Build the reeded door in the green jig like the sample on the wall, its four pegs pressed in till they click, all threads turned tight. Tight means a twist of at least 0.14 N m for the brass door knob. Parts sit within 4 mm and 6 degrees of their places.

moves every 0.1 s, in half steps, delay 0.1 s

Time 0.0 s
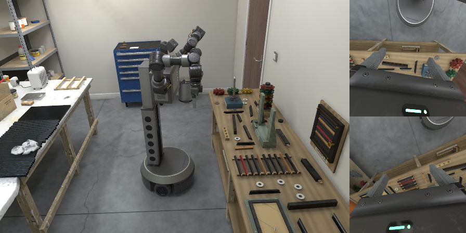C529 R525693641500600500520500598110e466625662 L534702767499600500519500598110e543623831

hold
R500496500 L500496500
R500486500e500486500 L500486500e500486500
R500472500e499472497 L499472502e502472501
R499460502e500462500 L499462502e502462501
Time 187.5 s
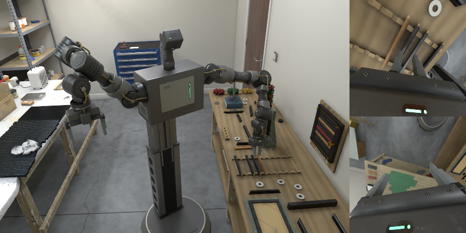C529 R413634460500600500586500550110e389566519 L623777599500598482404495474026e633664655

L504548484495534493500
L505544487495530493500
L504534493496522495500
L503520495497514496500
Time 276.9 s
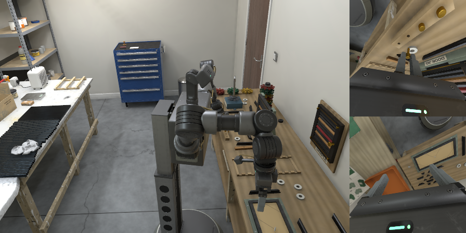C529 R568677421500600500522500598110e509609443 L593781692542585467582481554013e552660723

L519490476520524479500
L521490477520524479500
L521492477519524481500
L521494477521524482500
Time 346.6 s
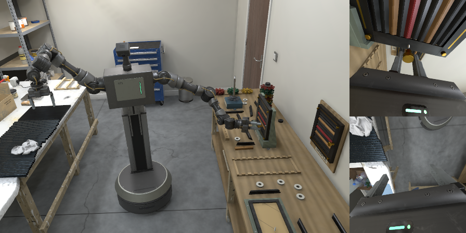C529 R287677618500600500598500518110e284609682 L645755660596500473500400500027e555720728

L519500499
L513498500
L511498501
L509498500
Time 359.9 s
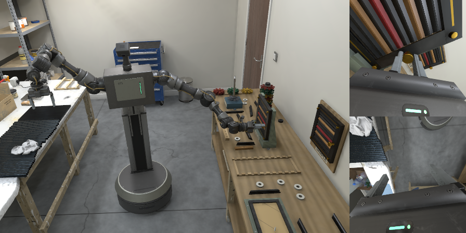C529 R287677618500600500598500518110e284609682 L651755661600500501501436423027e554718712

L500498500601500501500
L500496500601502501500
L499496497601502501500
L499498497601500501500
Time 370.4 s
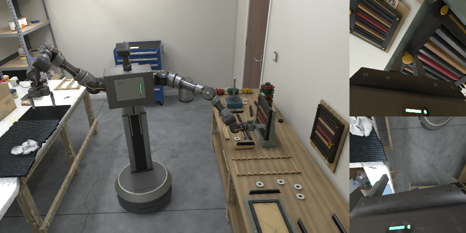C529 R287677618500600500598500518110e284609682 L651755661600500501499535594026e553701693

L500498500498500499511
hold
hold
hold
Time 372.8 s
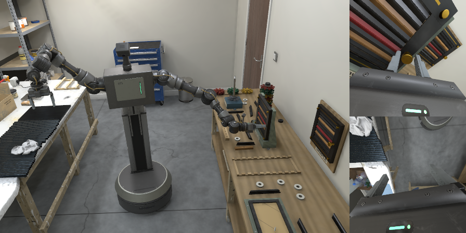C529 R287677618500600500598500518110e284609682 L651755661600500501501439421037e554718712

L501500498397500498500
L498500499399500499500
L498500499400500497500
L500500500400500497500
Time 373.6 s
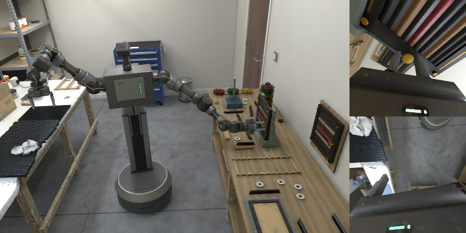C529 R287677618500600500598500518110e284609682 L651755661600500501499420561037e546731709

L500500500397500498500e486516488
L500498500397500498500
L498498499406500498500
L500500500442500499500
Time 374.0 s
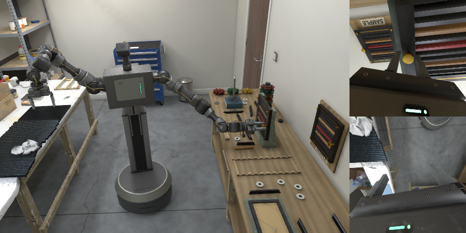C529 R287677618500600500598500518110e284609682 L651755661600500501499484599037e542735706

L500500500
hold
L500500500500500500500
hold
hold
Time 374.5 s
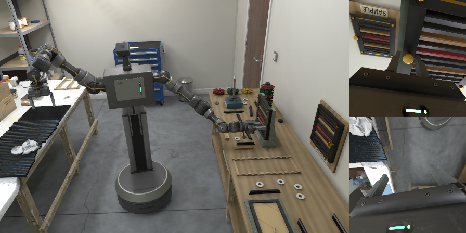C529 R287677618500600500598500518110e284609682 L651755661600500501499493600037e542736705

hold
hold
hold
L500502500
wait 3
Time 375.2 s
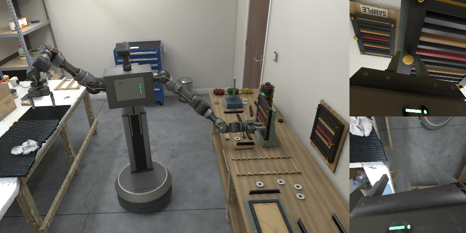C529 R287677618500600500598500518110e284609682 L651755661600500501499493600037e542736705

L497498501
L497496501500500500463
hold
hold
hold
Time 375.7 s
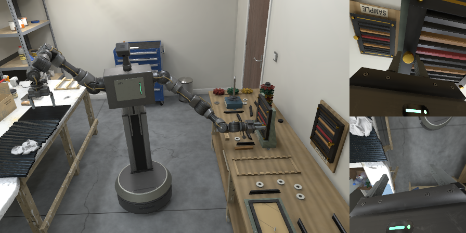C529 R287677618500600500598500518110e284609682 L651754661600500501499493600027e542736706

L500500500507500499500
L500500500545500501500
L500500500582500502500
L500500500598500502500
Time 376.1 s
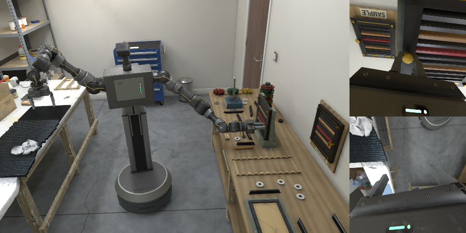C529 R287677618500600500598500518110e284609682 L651754661600500501499479598027e543735706

L500500500601500501500
L502500501603500502500
L502498501603500502500e523470517
L502498501601500501500
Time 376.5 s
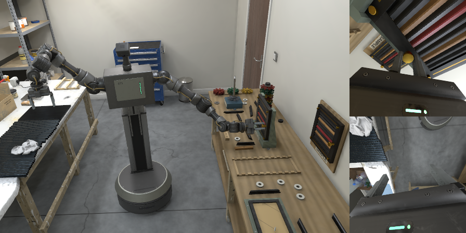C529 R287677618500600500598500518110e284609682 L651755661600500501500412548027e548729710

L502498501602502499500
L502496501602502499500
L502496501602500499500
L502496501599500500500
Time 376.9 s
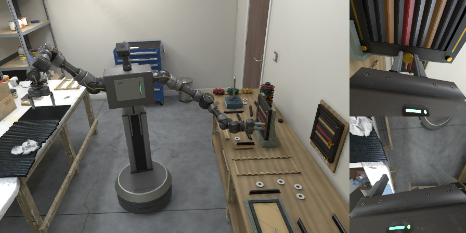C529 R287677618500600500598500518110e284609682 L651755661600501501501402480027e551725712

L502496501599500500500
L500494500602502499500
L500496500600502498500
L500494500600500498500
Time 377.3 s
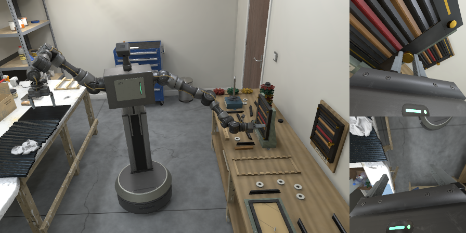C529 R287677618500600500598500518110e284609682 L651755661600501501501452412027e555717712

L500494500601500501500
L501494498601500501500
L501496498601502501500
L499496497601502501500
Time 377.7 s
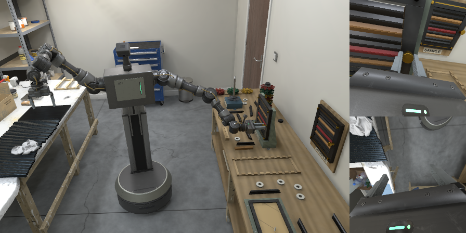C529 R287677618500600500598500518110e284609682 L651755661600500502502518402027e556713711

L499496497603502502500
L499496497600502503500
L500496496600502503500
L500496496600502503500
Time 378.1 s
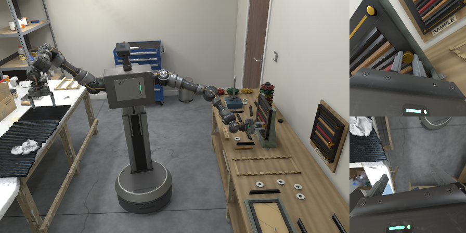C529 R287677618500600500598500518110e284609682 L651755662600499502501582443027e557708709

L500496496600502503500
L500498496600502503500
L500498496602500504500
L500498496602500504500
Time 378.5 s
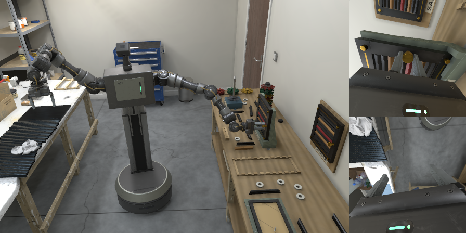C529 R287677618500600500598500518110e284609682 L651755662600499501501596526027e556703702

L500498496600500503500
L500500496601500501500
L499500497596500503500
L499498497560500502500
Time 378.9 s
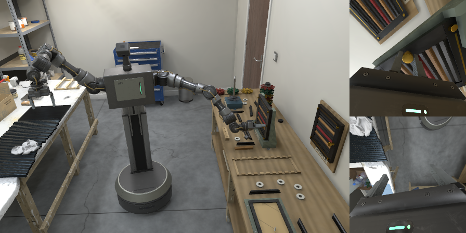C529 R287677618500600500598500518110e284609682 L651755661600500501499551586027e554701695

hold
hold
hold
L500500500500500500511
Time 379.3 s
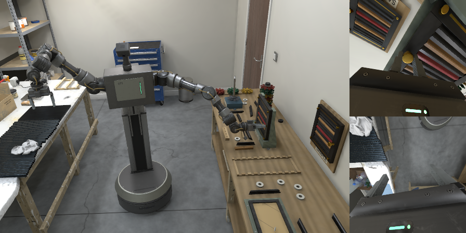C529 R287677618500600500598500518110e284609682 L651754661600500501499535594027e554701694

hold
hold
hold
L500500500476500499500
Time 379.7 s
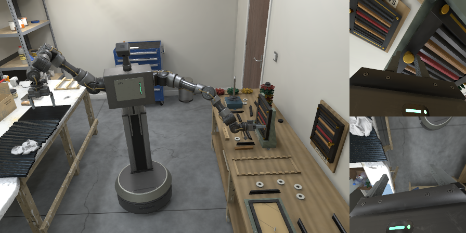C529 R287677618500600500598500518110e284609682 L651754661600500501499535594038e554701694

L500500500435500500500
L500500500408500499500
L500500500397500498500
L500500500398502496500
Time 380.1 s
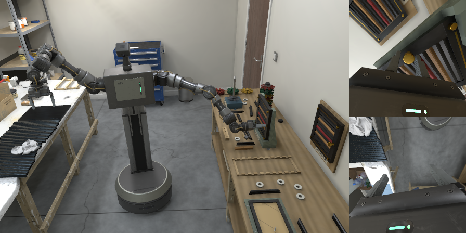C529 R287677618500600500598500518110e284609682 L651754661600500502499577564038e556702699

L499500502397502498500
L498500499399502499500
L500498500400500497500
L500500500399500499500
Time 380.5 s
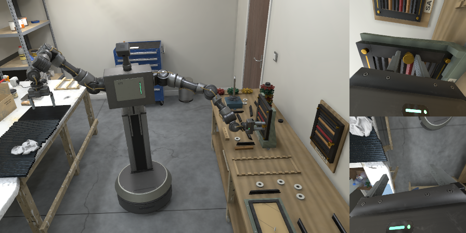C529 R287677618500600500598500518110e284609682 L651754661600500501500600491038e557705705

L500500500399500499500
L500500500400500497500
L500502500400500497500
L500502500400502497500
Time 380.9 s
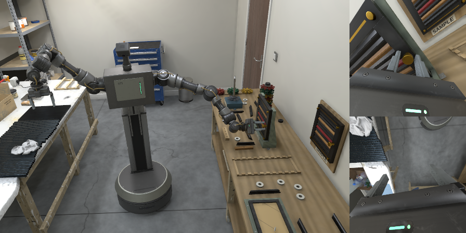C529 R287677618500600500598500518110e284609682 L651754661600500502501564423038e557709709

L500500500400502497500
L500500500399500499500
L500500500399500499500
L499500502397500498500
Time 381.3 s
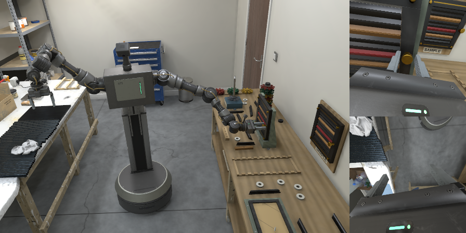C529 R287677618500600500598500518110e284609682 L651755661600500501501492400038e555715712

L500500500400500497500
L500500500400500497500
L498500499399500499500
L498500499397500498500
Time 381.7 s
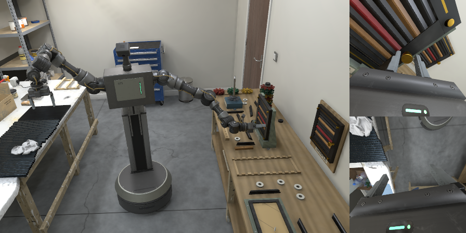C529 R287677618500600500598500518110e284609682 L651754661600500501501424435038e553721712

L500500500400500497500
L499500502400500497500
L499498502399500499500
L500500500399500499500
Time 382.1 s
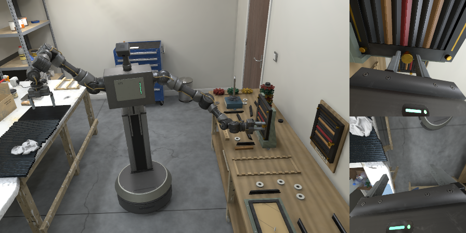C529 R287677618500600500598500518110e284609682 L651755661600500501500400507038e549728711

L500500500399500499500
L498500499400500497500e482520486
L500498500398500496500
L499500497397500498500
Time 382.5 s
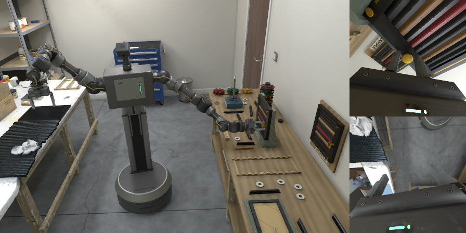C529 R287677618500600500598500518110e284609682 L651754661600500501499427568038e546732709

L500500500397500498500
L500498500422500498500
L499498502464500499500
hold
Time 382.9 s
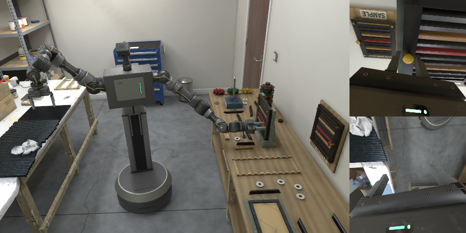C529 R287677618500600500598500518110e284609682 L651754661600499501499492600038e542736705

hold
hold
L501502498
L501502498500500500463
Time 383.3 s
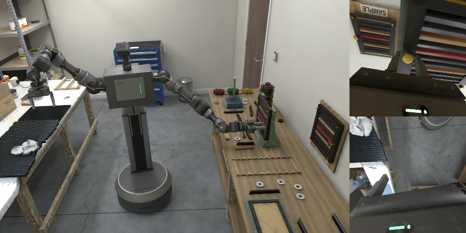C529 R287677618500600500598500518110e284609682 L651754661600500501499493600038e542736705

hold
hold
hold
hold
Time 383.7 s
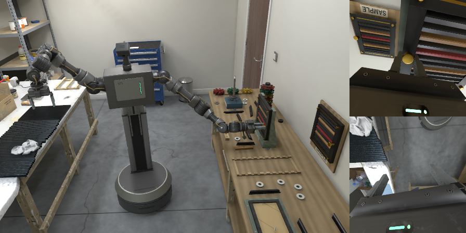C529 R287677618500600500598500518110e284609682 L651755661600500501499493600027e541736704

L498500499
L498500499507500499500
L500500500545500501500
L500500500582500502500
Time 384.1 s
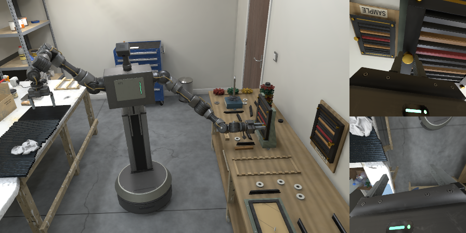C529 R287677618500600500598500518110e284609682 L651755661600499501499486599027e541736704

L500500500598500502500e521478520
L500500500603500502500
L501500498601500501500
L501500498601500501500
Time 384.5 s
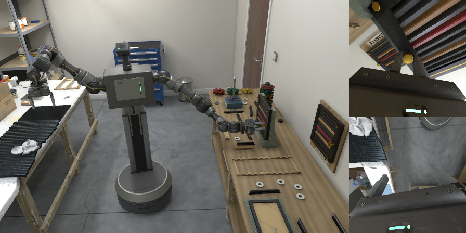C529 R287677618500600500598500518110e284609682 L651755661600500501499417556027e546731708

L502500501601500501500
L502498501601502501500
L502498501603502502500
L502498501602500499500
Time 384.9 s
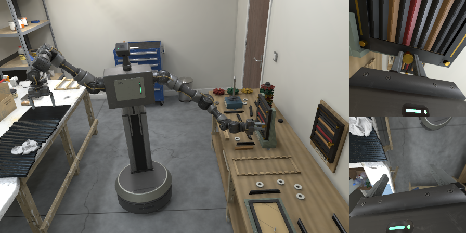C529 R287677618500600500598500518110e284609682 L651755661600501501501402482027e551725712

L501498498602500499500
L501498498602500499500
L503498499601502501500
L503498499601502501500
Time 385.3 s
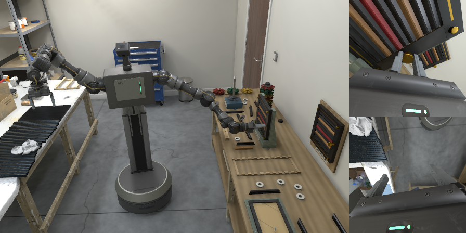C529 R287677618500600500598500518110e284609682 L651755661600501502502444417027e554719712

L500498500599502500500
L500498500599502500500
L501498498601500501500
L499498497601500501500
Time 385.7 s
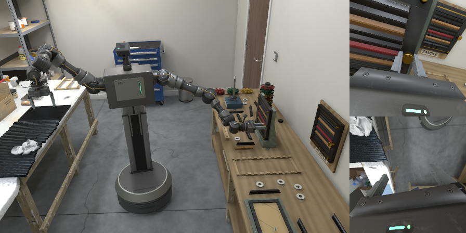C529 R287677618500600500598500518110e284609682 L651755661600500501501517402027e556713711

L498498499603502502500
L500500500605502503500
L502500501606500501500
L500500500606500501500
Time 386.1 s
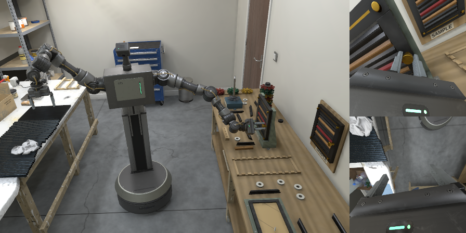C529 R287677618500600500598500518110e284609682 L651755661600500501501581441027e557708708

L500500500606500501500
L500500500603498502500
L500498500603498502500
L500498500605500503500
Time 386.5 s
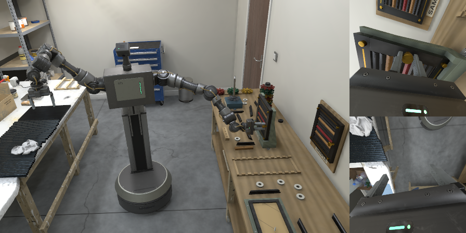C529 R287677618500600500598500518110e284609682 L651755661600500501500600506027e557705705

L500498500606500501500
L500498500604498500500
L500498500604498500500
L501500498596500503500
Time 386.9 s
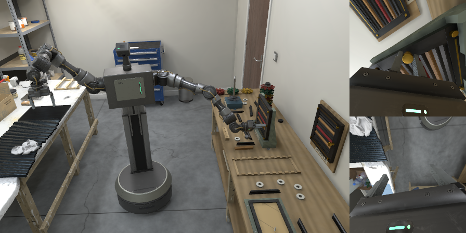C529 R287677618500600500598500518110e284609682 L651755661600500501500567574028e555702698

L501500498560500502500
L500500500522500500500
hold
L500500500503500499500
